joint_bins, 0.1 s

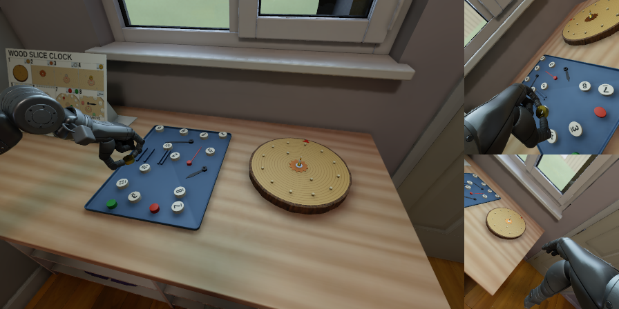R joints 169 81 -89 114 -72 115 -142, 299 -379 362, 1 0 -100, 100 0 1, 96, tips 15 -12 123, 21 106 124, 4 106 125, -13 107 122, -28 104 102. L joints 100 64 -79 98 88 -62 4, 571 295 96, 0 0 -100, -86 51 0, 12, tips 18 -28 107, 17 -65 108, 7 -45 63, -10 -43 56, -22 -42 51. Torso joints 158. Base. Head 3 29. Camera 185 4 463, 75 5 -65, 5 -100 -1

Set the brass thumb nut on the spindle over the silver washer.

128 128 128 128 128 128 128 255 128 128 128 128 128 128 128 128 128 128 128 128 128 128 128 129 128 129 128 129 126 128 0 128 128 128 128 128 128 128 128 128 128 128 128 128 128 128 128 128 128 128 128 128
